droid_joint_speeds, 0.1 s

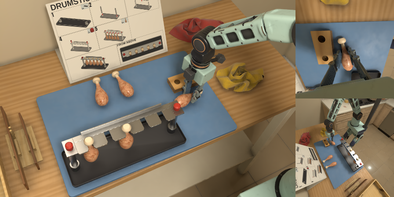R joints 1 32 14 107 -11 42 -85, 499 86 43, 0 0 -100, -97 -24 0, 28. Torso joints 338. Base. Camera -55 579 1037, 49 -28 -82, -42 -91 6

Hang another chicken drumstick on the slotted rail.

[-0.05, -0.21, 0.03, -0.10, 0.02, 0.32, 0.05, 0.81, 0.000, 0.000, 0.000, 0.00]
